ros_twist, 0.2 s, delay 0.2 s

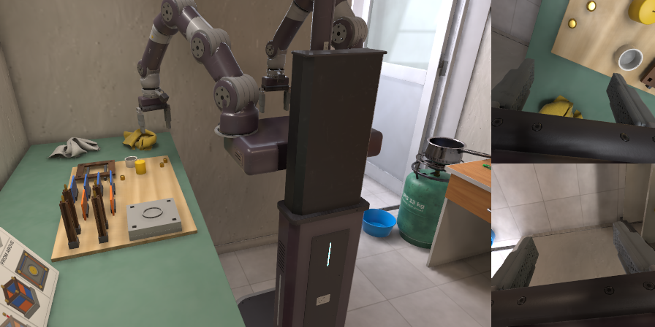R 344 -62 209, 0 0 -100, 0 100 0, 94. L 445 390 147, 0 -1 -100, -23 97 -1, 91. Base. Camera -858 496 563, 86 -31 -41, -34 -94 1

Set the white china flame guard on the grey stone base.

right_twist: {linear: {x: 0.000, y: 0.000, z: 0.000}, angular: {x: 0.00, y: 0.00, z: 0.00}}
right_gripper: {position: 0.094}
left_twist: {linear: {x: -0.056, y: 0.188, z: -0.081}, angular: {x: 0.01, y: 0.00, z: 0.50}}
left_gripper: {position: 0.088}
cmd_vel: {linear: {x: 0.000, y: 0.000}, angular: {z: 0.00}}
